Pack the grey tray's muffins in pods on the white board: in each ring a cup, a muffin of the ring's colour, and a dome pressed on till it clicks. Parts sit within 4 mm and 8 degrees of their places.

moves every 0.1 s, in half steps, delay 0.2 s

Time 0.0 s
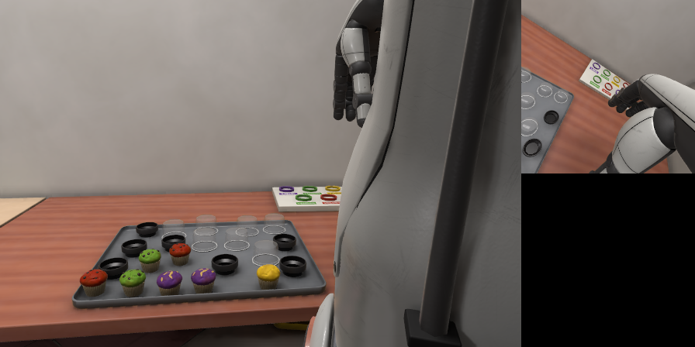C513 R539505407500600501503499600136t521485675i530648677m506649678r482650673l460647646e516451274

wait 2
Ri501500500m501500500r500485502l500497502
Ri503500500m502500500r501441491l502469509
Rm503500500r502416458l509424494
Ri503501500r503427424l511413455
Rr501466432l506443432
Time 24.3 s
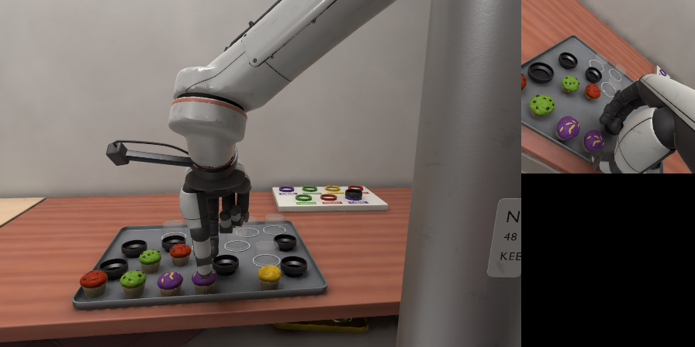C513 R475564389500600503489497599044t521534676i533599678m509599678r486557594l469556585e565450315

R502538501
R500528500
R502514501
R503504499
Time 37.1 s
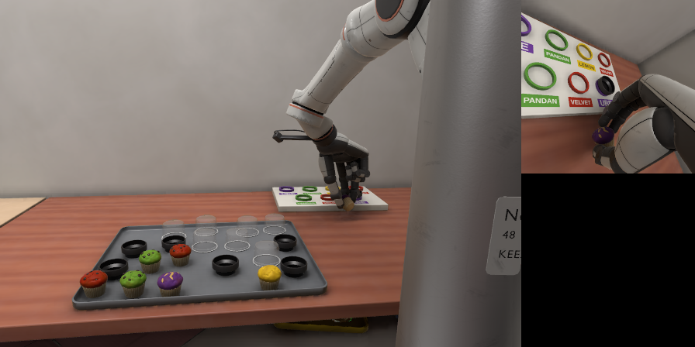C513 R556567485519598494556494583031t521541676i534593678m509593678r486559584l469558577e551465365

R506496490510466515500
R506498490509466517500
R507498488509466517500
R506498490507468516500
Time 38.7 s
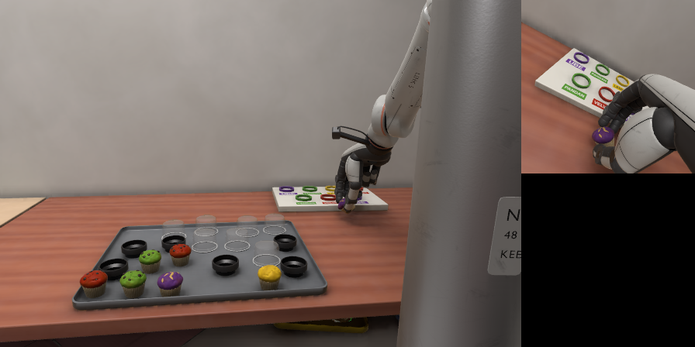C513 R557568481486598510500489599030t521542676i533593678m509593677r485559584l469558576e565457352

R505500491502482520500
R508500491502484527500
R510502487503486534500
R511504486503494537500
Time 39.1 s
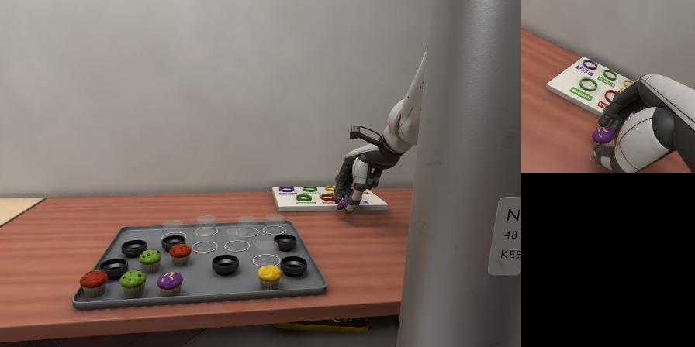C513 R557568479471595509489487599030t521542676i533593678m509593677r485559584l469558576e569459355

R509504485503504537500
R508506484503512537500
R508508484503520534500
R506508483503524530500
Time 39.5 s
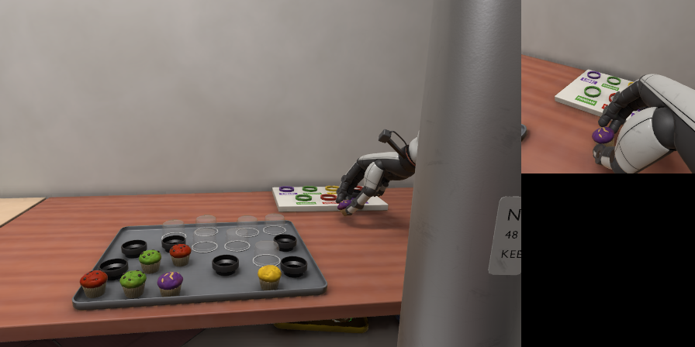C513 R558569477447584512494482598030t521542676i533593678m509593677r485559584l469558576e575461358

R504508481505526526500
R503510483506528525500
R502510485507528523500
R502512485508526521500
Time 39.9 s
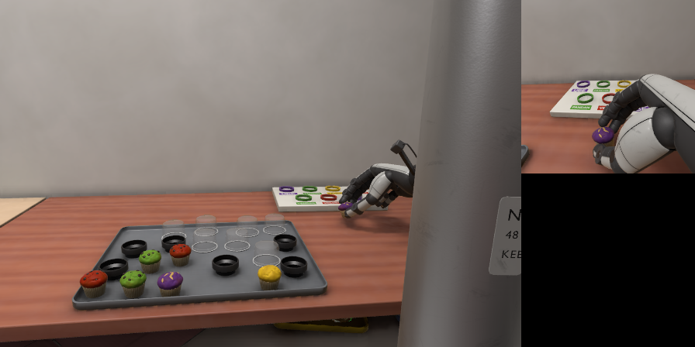C513 R559570474434570527518479596030t521542676i533593678m509593677r485559584l469558576e576461357

R501516487509524517500
R501518491504518512500
R499512495501508505500
R499506497
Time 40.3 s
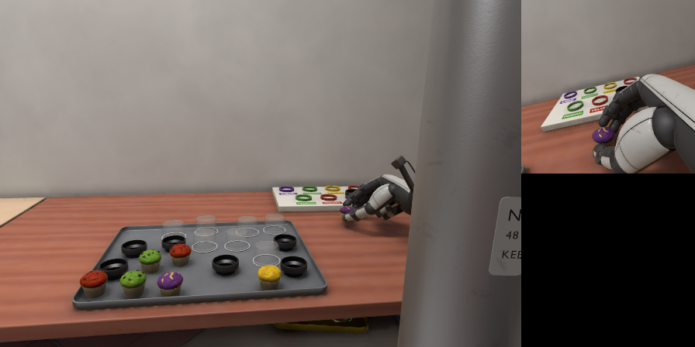C513 R559573472432559543537478590030t521542676i533593678m509593677r485559584l469558576e576462359

hold
Rm499498499
hold
hold
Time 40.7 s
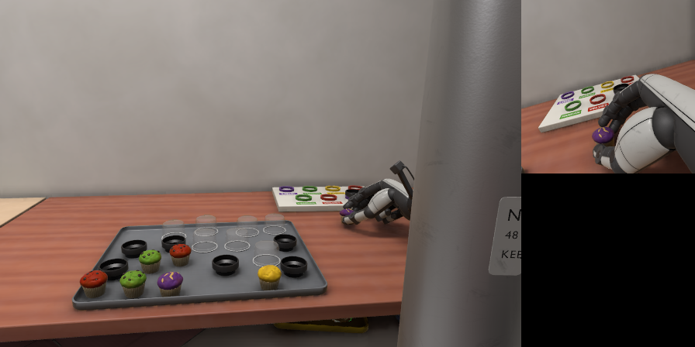C513 R559574472432559543538478590030t521542676i533593678m509592677r485559584l469558576e576462360

hold
hold
R498498499
hold
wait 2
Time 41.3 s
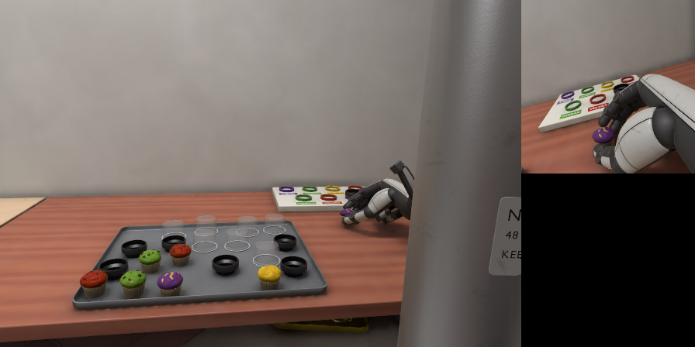C513 R559574472432559543537478590029t521542676i533593678m508592677r485559584l469558576e576462360

Rt500501500m500499500
Rt500499500i500501500m500501500l500500501
Rl500500501
Rt500498500i500502500m500502500l501500500
Rt500498500i500503500m500503500l501500499
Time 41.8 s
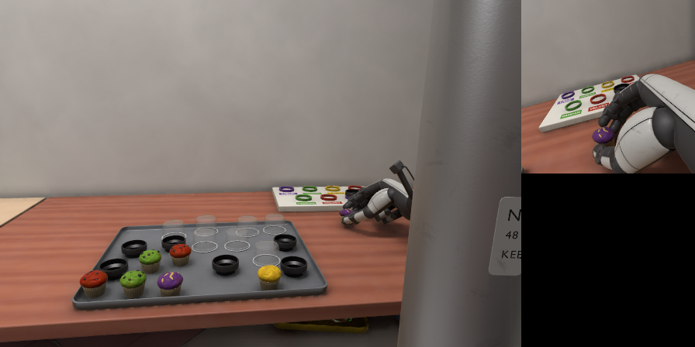C513 R559574472432559543537478590032t521541676i533594678m508593677r485559584l469558576e576462360

Rt500496500i500504500m500504500
hold
hold
hold
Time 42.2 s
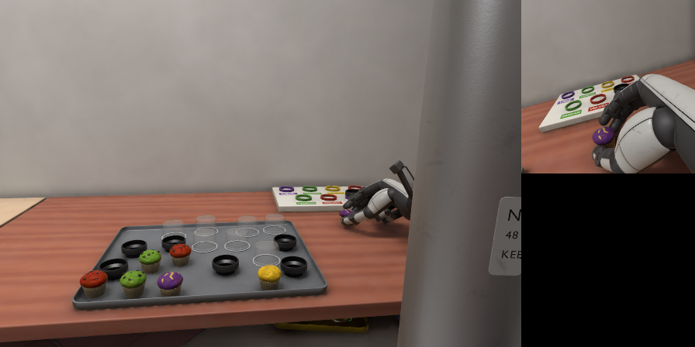C513 R559574472432559543537478590039t521537676i534598678m508597677r485559584l469558576e576462360

Rt500498500m500501500r500500503l500499502
R500492500497496493500i500501500m500502500r501497505l500500504
R497484501490492485500t500497500r501497505l500501504
R496476502487488476500r500498505l500501504
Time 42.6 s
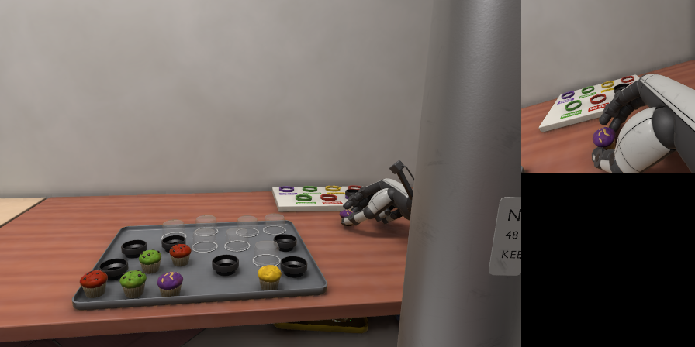C513 R559574472432561541536478591041t521535676i534598678m508598677r486558586l469557578e576462359

R496474502486486473500l500500502
R498474503486486473500m501500501r500500503l500499502
R496476502487488471500r500501502
R496476502488488469500r500501502l501499501
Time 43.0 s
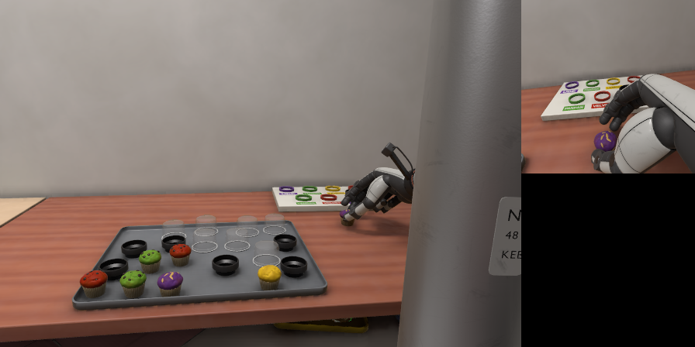C513 R558570473442576528523483596044t521534676i534599678m508599677r486556591l469558581e572458352

R495474501488486469500r500501502l501499501
R496476500490486470500l501499501
R497476501490486470500l501499501
R495476501491486469500l501499501
